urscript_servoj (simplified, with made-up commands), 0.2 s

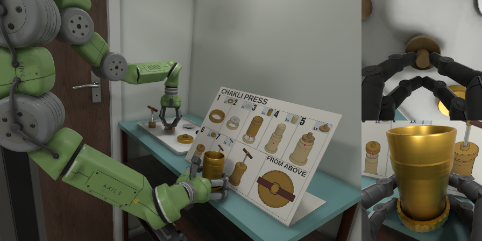R joints 3 -10 -3 70 -90 58 130, 463 -34 30, 70 69 -18, 70 -71 0, 52, tips 18 -32 146, 18 36 146, -18 42 146, -18 -39 146. L joints 35 -10 44 58 143 112 -81, 410 426 45, 0 0 -100, 99 -16 0, 13, tips 19 15 146, 18 -13 147, -18 -4 146, -18 7 146. Torso joints 841. Base. Camera 219 -666 411, 21 93 -29, 98 -20 5
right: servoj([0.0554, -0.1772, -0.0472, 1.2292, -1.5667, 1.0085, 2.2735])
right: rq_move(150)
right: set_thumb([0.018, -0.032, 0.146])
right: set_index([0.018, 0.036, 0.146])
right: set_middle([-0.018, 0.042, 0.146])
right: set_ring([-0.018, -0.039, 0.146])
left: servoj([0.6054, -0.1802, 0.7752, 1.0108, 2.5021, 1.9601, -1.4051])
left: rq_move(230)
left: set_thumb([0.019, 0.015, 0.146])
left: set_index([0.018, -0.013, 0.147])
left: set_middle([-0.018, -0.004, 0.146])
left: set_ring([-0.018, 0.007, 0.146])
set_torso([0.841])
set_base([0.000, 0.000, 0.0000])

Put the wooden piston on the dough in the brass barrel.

right: servoj([0.0586, -0.1759, -0.0486, 1.2266, -1.5651, 1.0150, 2.2683])
right: rq_move(180)
right: set_thumb([0.018, 0.000, 0.135])
right: set_index([0.017, -0.012, 0.125])
right: set_middle([-0.019, -0.008, 0.128])
right: set_ring([-0.019, 0.008, 0.129])
left: servoj([0.5856, -0.2256, 0.8445, 1.0548, 2.4480, 2.0602, -1.3823])
left: rq_move(254)
left: set_thumb([0.019, 0.004, 0.142])
left: set_index([0.018, 0.002, 0.141])
left: set_middle([-0.018, 0.011, 0.139])
left: set_ring([-0.018, -0.007, 0.139])
set_base([0.000, 0.000, -0.0002])
